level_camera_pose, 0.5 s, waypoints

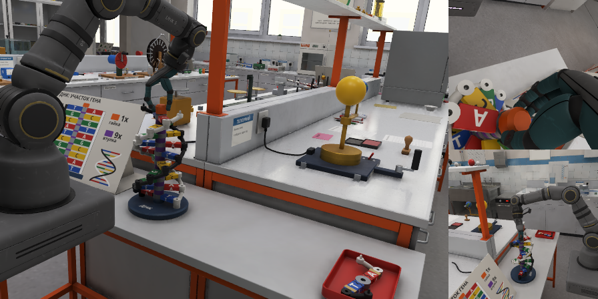R -160 187 1046, 17 98 -3, -97 18 15, 25, tips 13 20 105, 18 58 105, 3 58 105. Base. Camera 487, 2 27 96, 100 -7 0
R460547512517598497403518515025t500500500i500500500m500500500 B500500500

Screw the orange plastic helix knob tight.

R460547512501598483495517598010t502517495i499488497m500494498
